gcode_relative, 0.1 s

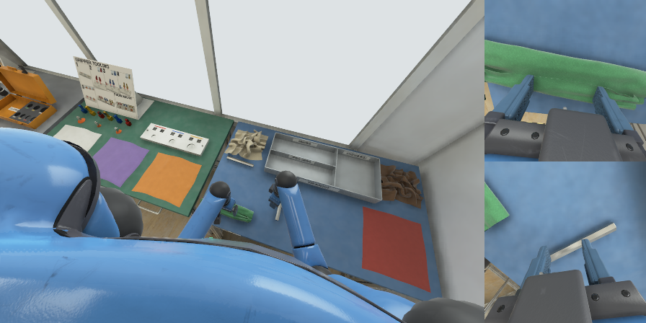R 408 -51 68, 0 0 -100, 93 -36 1, 50. L 311 171 32, -1 0 -100, -7 -100 0, 94. Base. Camera 95 20 896, 49 15 -86, 29 -96 0

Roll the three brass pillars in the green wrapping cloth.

T1 G91 G1 X0.0 Y0.0 Z0.0 A0.0 B0.0 C-0.5 S50.3
T2 G91 G1 X1.5 Y-0.3 Z6.2
